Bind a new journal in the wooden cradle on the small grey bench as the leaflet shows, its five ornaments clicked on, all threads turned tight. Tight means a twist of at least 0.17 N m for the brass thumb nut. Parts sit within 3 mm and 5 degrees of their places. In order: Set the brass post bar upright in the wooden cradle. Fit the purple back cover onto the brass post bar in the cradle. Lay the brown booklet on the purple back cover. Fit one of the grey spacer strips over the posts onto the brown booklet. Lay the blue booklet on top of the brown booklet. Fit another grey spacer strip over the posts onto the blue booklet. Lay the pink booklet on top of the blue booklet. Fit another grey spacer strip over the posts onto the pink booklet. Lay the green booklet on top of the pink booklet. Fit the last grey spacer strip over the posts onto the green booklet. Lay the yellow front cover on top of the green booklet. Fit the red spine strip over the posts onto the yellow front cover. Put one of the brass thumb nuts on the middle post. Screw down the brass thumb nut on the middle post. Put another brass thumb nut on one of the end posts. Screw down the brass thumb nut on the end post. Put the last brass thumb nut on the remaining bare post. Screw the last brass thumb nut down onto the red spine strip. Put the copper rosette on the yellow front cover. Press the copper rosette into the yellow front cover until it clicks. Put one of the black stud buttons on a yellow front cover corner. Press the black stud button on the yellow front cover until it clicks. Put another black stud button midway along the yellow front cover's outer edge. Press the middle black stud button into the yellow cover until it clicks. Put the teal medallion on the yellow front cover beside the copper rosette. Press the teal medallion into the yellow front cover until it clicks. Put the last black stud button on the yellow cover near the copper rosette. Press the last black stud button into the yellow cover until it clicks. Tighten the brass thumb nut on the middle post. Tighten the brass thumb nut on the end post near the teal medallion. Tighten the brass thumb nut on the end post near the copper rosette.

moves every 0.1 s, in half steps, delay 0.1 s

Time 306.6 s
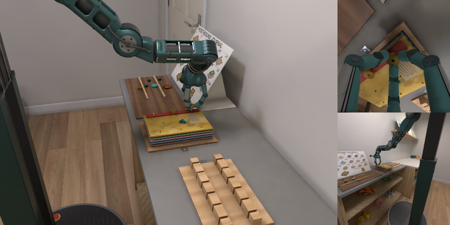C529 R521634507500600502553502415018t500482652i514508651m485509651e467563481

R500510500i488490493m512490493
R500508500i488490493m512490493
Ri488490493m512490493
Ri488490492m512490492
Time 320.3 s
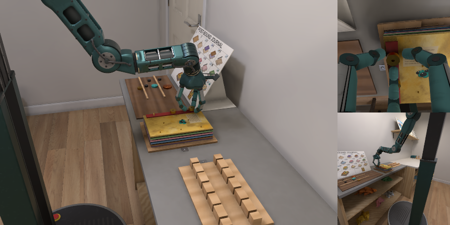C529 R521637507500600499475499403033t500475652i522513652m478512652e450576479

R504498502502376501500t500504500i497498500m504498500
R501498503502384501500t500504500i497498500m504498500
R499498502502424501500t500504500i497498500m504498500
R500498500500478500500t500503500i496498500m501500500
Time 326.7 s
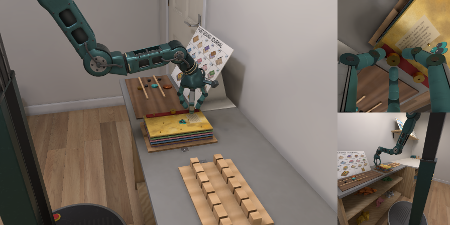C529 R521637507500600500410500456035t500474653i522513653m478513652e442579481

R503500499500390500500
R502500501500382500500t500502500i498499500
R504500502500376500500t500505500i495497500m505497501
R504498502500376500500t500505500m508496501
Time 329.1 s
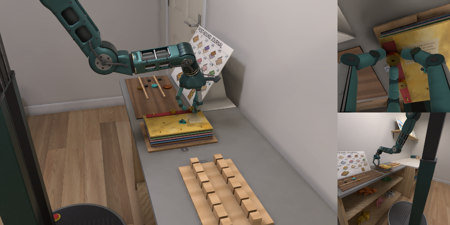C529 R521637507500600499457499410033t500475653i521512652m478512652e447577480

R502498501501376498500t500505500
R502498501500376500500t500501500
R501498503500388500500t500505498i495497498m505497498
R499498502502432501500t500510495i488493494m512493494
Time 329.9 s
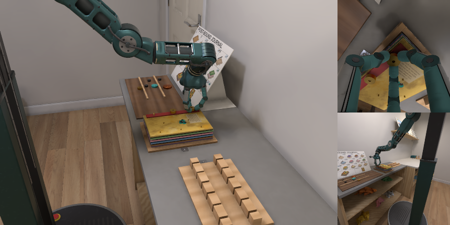C529 R521637507500600500538500408018t500483651i514508651m484509652e466564481

R499498497501626498500
R499500497500626500500m517490490
R499498497500624500500t500509496i489494494m512493493
R498498499501618498500t500503499i497498499m504498499
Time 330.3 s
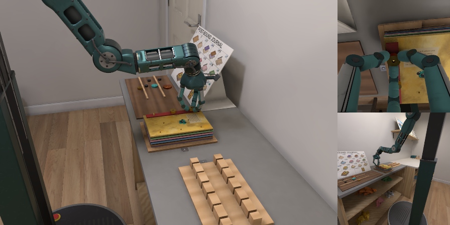C529 R521637507499600500453499412018t500483652i514508651m484509652e450575479

R498498499499608497500t500499500i501500500m499500500
R498498499499574497500t500499500i501501500
R500500500499530497500t500498499i501501499m499501499
R500500500498474499500t500498499i502501499m498501499
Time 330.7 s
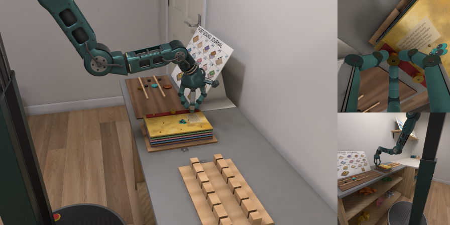C529 R521637507500600501410500457022t500481652i516509652m483510652e442579481

R500500500500426500500t500495500i504503500m496502500
R500500500500396500500t500495501i505503501
R502500501500382500500m497502501
R502500501500376500500t500504501i498499501m503498501
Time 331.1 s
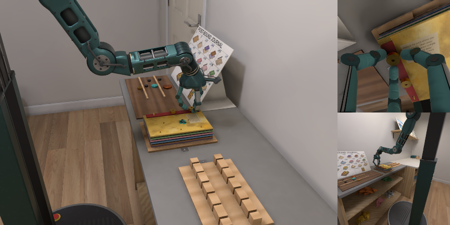C529 R521637507500600500445500417031t500476652i520512652m479512652e445578480

R504500502500376500500m503498501
R502500501500376500500t500505500m504498500
R502498501502376501500t500504500i496498500m504497500
R500498500502402501500t500503499i497498499m504498499
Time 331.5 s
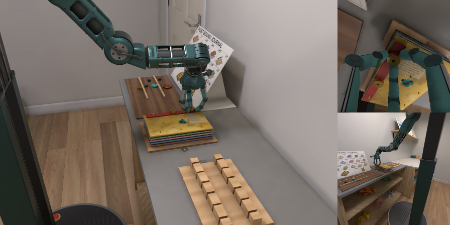C529 R521637507500600499530499405024t500480653i518510652m482510653e460569480

R500496500502450501500t500507497i492495496m509495496
R500500500500512500500t500513494i486492492m515491491
R501500498500572500500t500509496i490494495m512493494
R501498498500610500500m512493494
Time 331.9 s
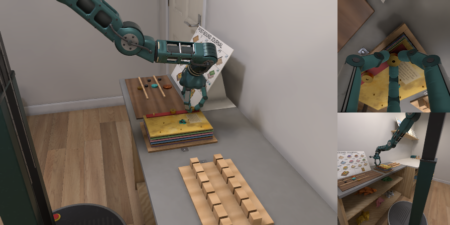C529 R521637507500600500549500413018t500483652i515509651m484509652e468562482

R499498497500624500500t500509496i490495495m513493493
R499498497500626500500t500511495i488493494m514492492
R499498497500626500500t500512494i487492493m516491491
R499498497499622497500t500506497i493496497m508495496
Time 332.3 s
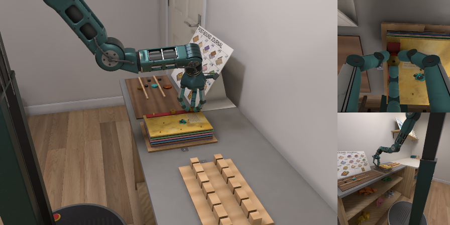C529 R521637507499600500465499406018t500483652i515509651m484509652e453574479

R498498499499614497500t500499500i501500500m500500501
R498498499499598497500i501501500m499500500
R500498500501558498500t500499500i502501500m499501500
Rt500498500i502501500m498501499
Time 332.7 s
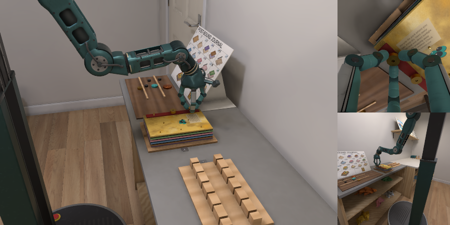C529 R521637507499600500411500455022t500481652i516509652m483510653e443579481

Rt500497500i502501500
Rt500494500i505503500m495503499
Ri504502500m496502500
hold
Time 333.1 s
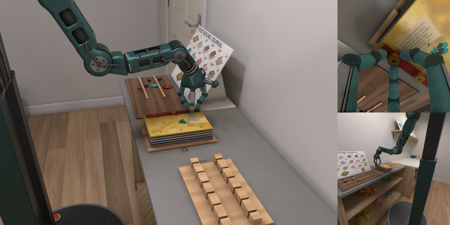C529 R521637507500600501409500457030t500476652i520511652m480512652e442579481

R498500499498488499500i502501501
R498502499498450499500
R500502500500412500500
R503500499502390501500
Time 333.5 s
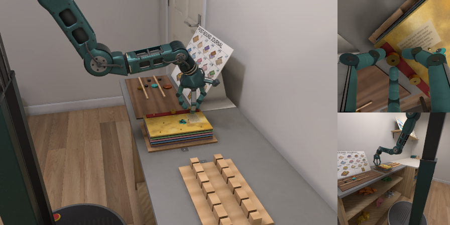C529 R521637507500600499421500438034t500475652i522513652m478513652e442579481

R503498499500380500500t500502500i498499500m501499500
R502498501500376500500t500505500i495497500m504498500
R503498504500376500500
R504498502500376500500t500505500i495497500m504498500
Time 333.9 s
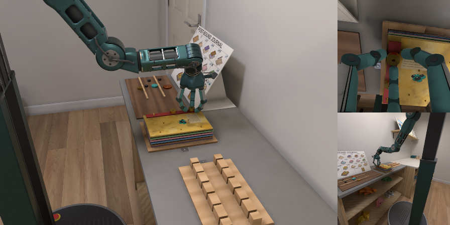C529 R521637507500600499495499400029t500478652i520511653m480512652e453574479

R502500501502382501500t500504500i496498500m504498500
R499498502502420501500m504498500
R497498501502472501500t500504498i495497497m504497498
R498500499500538500500t500509495i488493493m511493493
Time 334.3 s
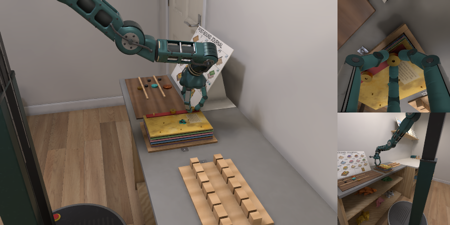C529 R521637507500600500559500419021t500481653i516509653m483510653e468562482

R501500498500592500500t500512494i483490490m516491490
R499500497500618500500t500511495i485492492m515491492
R499498497500624500500t500512494i484491490m517490490
R499498497500626500500i484491490
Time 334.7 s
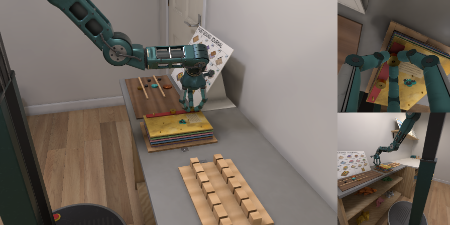C529 R521637507500600500500500400018t500483651i514508651m484509651e459570480

R498498499500626500500t500510496i487492493m514492493
R496498498501620498500t500504499i495497498m505497498
R496498498499612497500t500499500i501500500m499500500
R498498499499582497500t500499500i501501500
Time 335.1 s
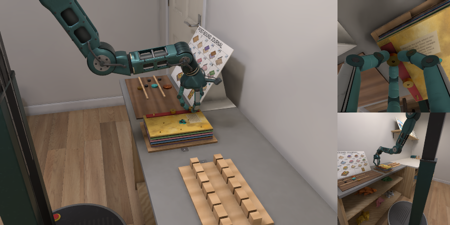C529 R521637506499600500425500434019t500482652i515508652m483510652e445578480

R500498500499542497500t500499500i502501500m499501500
R500500500501486498500t500498500i502501500m498501500
R500500500500434500500t500495500i505503500m496502500
R500500500500400500500t500494500
